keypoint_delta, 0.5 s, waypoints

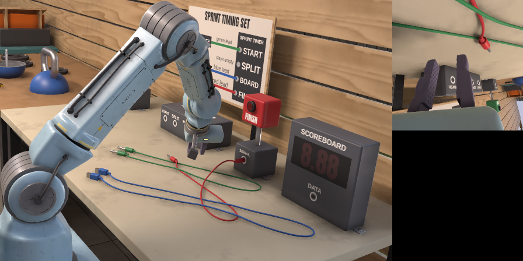R 26 491 1353, -8 88 46, -98 1 -18, 26. Base. Camera 552, 2 30 95, 100 -8 0

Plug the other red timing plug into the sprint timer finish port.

R485513516461500502471500474
